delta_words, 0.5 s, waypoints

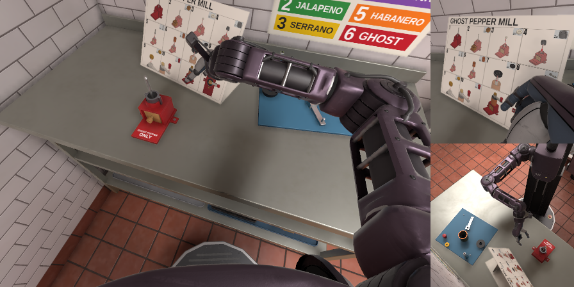R -61 351 460, -68 71 20, 34 6 94, 35, tips 12 7 105, 12 72 106, 5 37 62, -8 34 54, -18 33 49. Base. Head -2 57. Camera 514, 0 84 54, 100 0 0

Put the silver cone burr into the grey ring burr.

R right 176 down 5 away 89 tipaway 1 cw 33 tipleft 4 open 1t500500500i500501500m500499499r500500502l500500501
